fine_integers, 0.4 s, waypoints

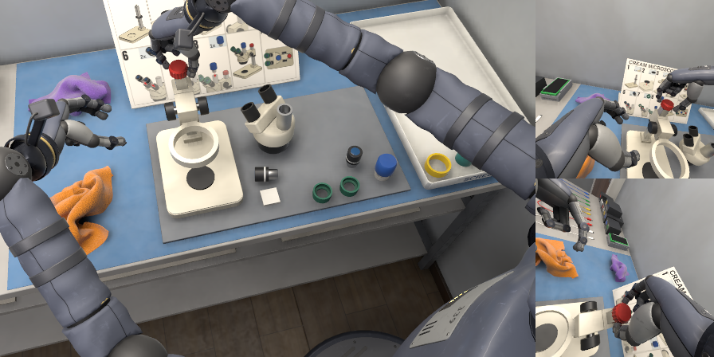R 733 18 1044, 0 0 -100, 89 46 0, 23, tips 14 21 125, 15 73 125, 7 45 69, -10 42 62, -22 41 55. L 687 184 1047, -9 -74 -67, -99 13 0, 56, tips 15 -12 124, 24 -82 125, 7 -82 125, -10 -40 66, -21 -39 59. Base. Camera 158 287 1671, 39 -34 -86, -63 -78 2
73265,1774,104438,16295,26825,-31,2272,1397,2109,12454,1548,7262,12529,662,4499,6903,-968,4205,6164,-2163,4108,5543,68720,18418,104698,15952,-18131,7166,5561,1485,-1176,12440,2383,-8249,12530,676,-8226,12534,-984,-4040,6565,-2146,-3911,5948,0,0,0

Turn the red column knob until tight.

73261,1748,104398,16435,26728,70,862,-536,3149,12377,3359,6228,12448,663,4498,6824,-974,4197,6098,-2120,4113,5500,68700,18373,104675,15927,-18116,7152,5566,1469,-1211,12436,2378,-8233,12578,680,-8243,12537,-1012,-4050,6593,-2135,-3888,5996,33,0,13
